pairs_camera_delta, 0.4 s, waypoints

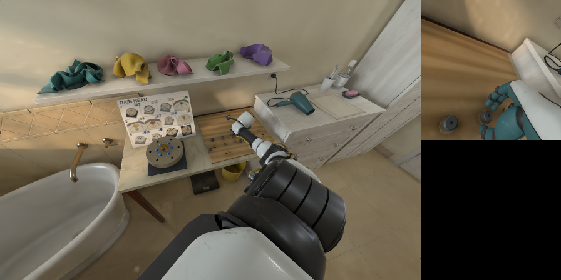R 215 -57 969, 0 67 75, 34 -70 63, 34, tips 15 22 124, 24 71 125, 7 71 125, -10 40 66, -21 39 59. Base. Head -47 48. Camera 1558, 0 -67 -75

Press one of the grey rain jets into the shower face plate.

position x=+0 y=+0 z=+0 rotation rx=+0.0 ry=+0.0 rz=+0.0 grip=-9 thumb thumb_x=+0 thumb_y=+5 thumb_z=+0 index index_x=+0 index_y=-4 index_z=+0 middle middle_x=+0 middle_y=-4 middle_z=+0 ring ring_x=+0 ring_y=+0 ring_z=+0 little little_x=+0 little_y=+0 little_z=+0
